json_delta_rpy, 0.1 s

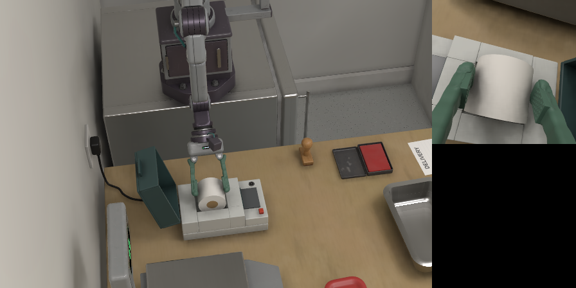R 478 -17 899, 68 0 -74, 0 -100 0, 63. Camera 1662 -97 2278, -69 6 -72, 13 99 -4

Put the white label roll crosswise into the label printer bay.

{"arm": {"position": {"x": -0.1, "y": 0.5, "z": -6.0}, "rotation": {"roll": 0.1, "pitch": -0.2, "yaw": -0.1}, "grip": 0.45}}
